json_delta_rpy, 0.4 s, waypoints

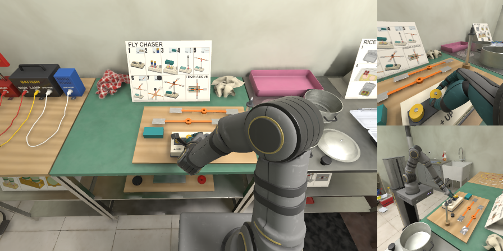R 459 160 85, 57 45 -69, 59 -81 -4, 11, tips 13 22 104, 13 54 105, 6 37 53. Base. Head 1 50. Camera 16 160 698, 64 1 -77, 1 -100 0

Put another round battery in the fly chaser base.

{"arm": {"position": {"x": 0.3, "y": -0.2, "z": -11.2}, "rotation": {"roll": -0.6, "pitch": 0.5, "yaw": 0.0}, "grip": 0.00, "thumb": {"thumb_x": 1.2, "thumb_y": 16.9, "thumb_z": -5.0}, "index": {"index_x": 2.7, "index_y": -16.6, "index_z": -5.8}, "middle": {"middle_x": 0.0, "middle_y": 0.0, "middle_z": -0.1}}, "head": {"pan": -0.1, "tilt": 0.0}}
